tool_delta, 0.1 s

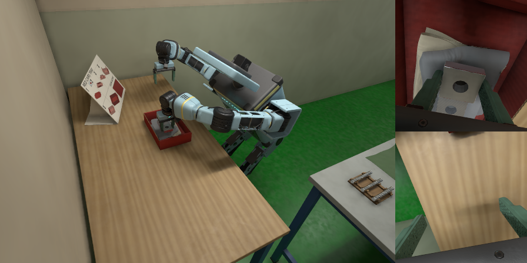R -168 705 1364, 0 100 0, -90 0 -45, 108. L -121 836 1048, -6 99 14, -89 1 -45, 54. Base. Camera 1688, 4 63 77, 100 -6 0

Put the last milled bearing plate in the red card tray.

R500500500 L500500501500500500490 B500500500
